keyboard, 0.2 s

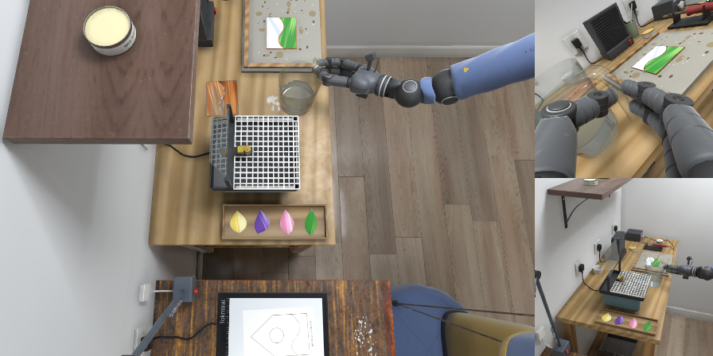R 166 954 587, -84 30 46, 55 48 69, 7, tips 0 -18 175, 15 4 176, -15 18 178. Camera 1900, 0 97 25, 100 0 0

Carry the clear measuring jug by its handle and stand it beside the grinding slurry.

> f2 x7
